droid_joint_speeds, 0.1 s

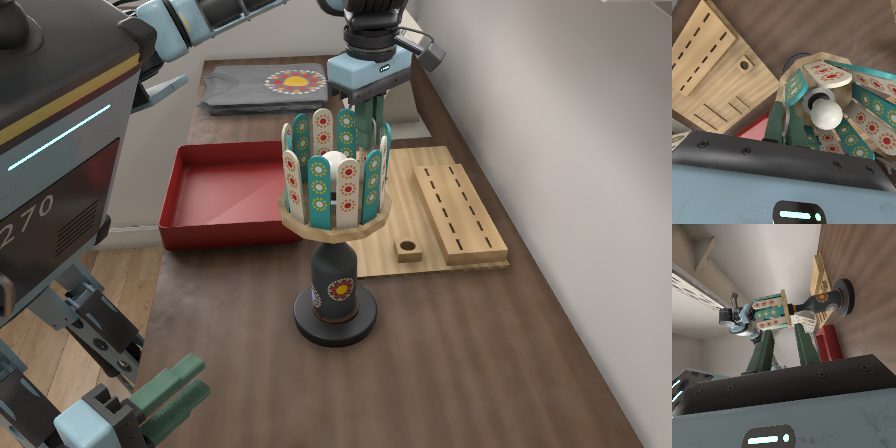R joints 75 77 -70 122 3 30 -26, 434 -175 230, 28 96 -1, 0 -1 -100, 30. L joints 142 44 -97 103 110 -96 34, 486 217 313, 0 0 -100, -42 -91 0, 6. Torso joints 401. Base. Camera 698 -452 695, -29 74 -61, 93 36 -1

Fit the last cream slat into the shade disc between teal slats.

[0.00, 0.00, 0.00, 0.00, 0.00, 0.00, 0.00, 0.73, 0.09, -0.04, 0.08, -0.10, 0.09, -0.14, -0.02, 0.83, 0.000, 0.000, 0.000, 0.00]
